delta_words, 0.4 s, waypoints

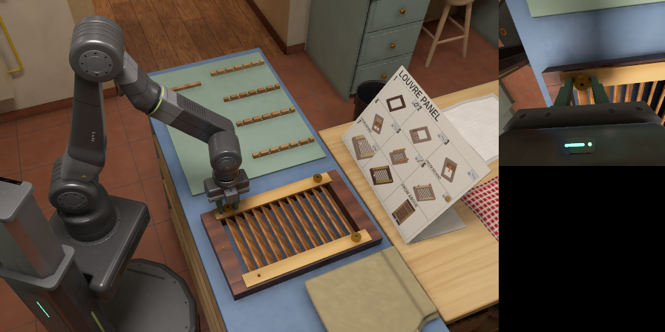R -54 1064 750, 0 100 0, 94 0 35, 33. Base. Camera 2001, 0 76 65, 100 0 0

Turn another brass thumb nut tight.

R away 1 ccw 4 close 33 B500500500
